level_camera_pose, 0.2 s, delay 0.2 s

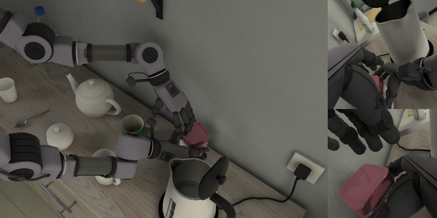R 99 891 617, 52 49 70, 77 8 -63, 96, tips 15 -12 123, 26 104 125, 5 106 126, -16 106 122, -40 102 103. L 23 792 617, -5 99 -12, -74 4 67, 96, tips 15 12 123, 26 -105 124, 5 -106 125, -16 -106 122, -40 -102 103. Base. Camera 964, 1 76 65, 100 -1 0
R525723404552549570577508437096t500500500i500500500m500500500r500500500l500500500 L506698404495599488426504567096t500500500i500500500m500500500r500500500l500500500 B500500500

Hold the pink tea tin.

R526725405553551568575509434096i501502500
